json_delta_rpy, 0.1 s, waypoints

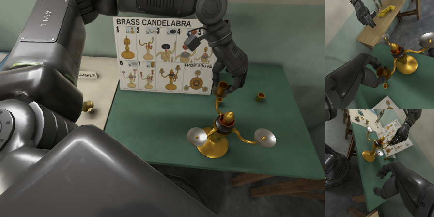R 353 -258 221, 0 0 -100, 21 98 0, 34, tips 14 23 124, 24 71 125, 7 71 125, -10 40 66, -21 39 59. L 431 82 213, 0 1 -100, 1 100 1, 20, tips 15 -31 124, 24 -67 125, 6 -64 125, -10 -43 56, -22 -42 51. Base. Head 35 57. Camera 70 40 605, 41 32 -85, 58 -82 -3

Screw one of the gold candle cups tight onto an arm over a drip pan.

{"right": {"position": {"x": -0.1, "y": 0.0, "z": 1.3}, "rotation": {"roll": 0.2, "pitch": 0.0, "yaw": -0.4}, "thumb": {"thumb_x": 0.1, "thumb_y": -0.1, "thumb_z": 0.0}, "index": {"index_x": -0.7, "index_y": 0.4, "index_z": 0.0}, "middle": {"middle_x": 0.0, "middle_y": 0.1, "middle_z": 0.0}, "ring": {"ring_x": -0.1, "ring_y": 0.0, "ring_z": -0.7}, "little": {"little_x": 0.2, "little_y": 0.0, "little_z": -0.1}}, "left": {"position": {"x": -0.3, "y": -0.6, "z": -0.2}, "rotation": {"roll": -0.5, "pitch": 0.4, "yaw": -40.0}, "grip": 0.06, "thumb": {"thumb_x": 0.8, "thumb_y": -11.2, "thumb_z": -3.2}, "index": {"index_x": -0.9, "index_y": 8.8, "index_z": -1.9}, "middle": {"middle_x": 0.0, "middle_y": 4.6, "middle_z": -0.8}, "ring": {"ring_x": -0.2, "ring_y": -0.3, "ring_z": -0.2}, "little": {"little_x": 0.4, "little_y": 0.0, "little_z": 0.0}}, "base": {"forward": -0.1, "left": -0.5, "turn_left": 0.0}, "head": {"pan": -0.2, "tilt": -0.2}}
